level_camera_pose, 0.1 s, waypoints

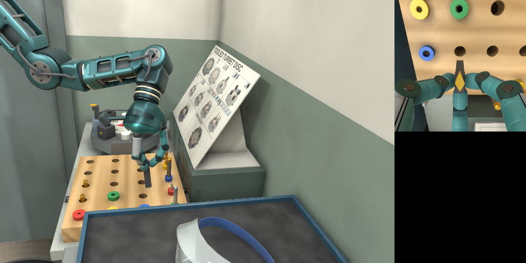R -99 395 663, 4 100 0, 32 -1 95, 8, tips 0 -14 153, 11 7 153, -9 5 151. Base. Camera 1387, 3 42 91, 100 -6 0
R475599416504600500532499595008t500500500i500500500m500500500 B500500500

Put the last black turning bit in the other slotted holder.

R490581426538593503543480588000t500514493i483490490m512493493 B501500501
